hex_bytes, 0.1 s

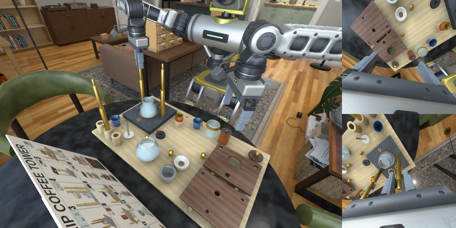R -130 285 683, -1 100 0, -49 0 87, 23. L 197 291 366, 0 100 0, -2 0 100, 110. Base. Camera 1296, 2 64 77, 100 -4 0

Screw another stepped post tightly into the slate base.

7FC7FF8018017FF543C9C800800800800800800000800800800
